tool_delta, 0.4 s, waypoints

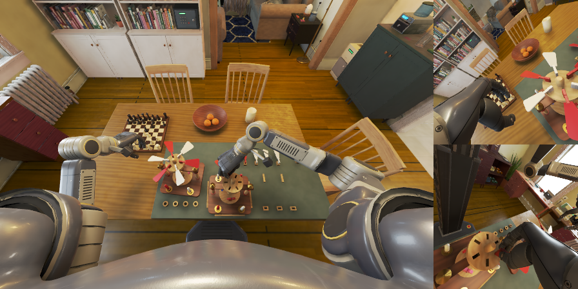R 51 602 224, 0 100 -5, -86 -2 -50, 1, tips 15 38 124, 24 53 126, 6 54 125, -10 43 56, -22 41 51. L -340 553 312, 0 100 0, -18 0 -98, 36, tips 15 -21 125, 24 -72 126, 6 -72 125, -10 -40 66, -21 -39 60. Base. Head 0 58. Camera 871, 0 85 53, 100 0 0

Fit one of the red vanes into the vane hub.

R497496505496504505499t504519492i498488495m499492496r500500500l500500500 L500500500500500500501t500500500i500500500m500500500l499500500 B500500500
